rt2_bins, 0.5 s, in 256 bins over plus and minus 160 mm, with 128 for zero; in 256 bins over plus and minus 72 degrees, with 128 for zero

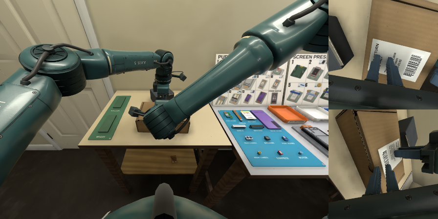R 450 3 104, 78 -3 -62, 62 -2 79, 12. L 558 2 89, 3 -1 -100, -100 4 -3, 15. Base. Head 0 38. Camera 114 0 400, 79 0 -61, 0 -100 0

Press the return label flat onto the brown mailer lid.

0 112 70 154 135 144 130 113 123 128 135 128 128 128 219 128 128 128 128 128
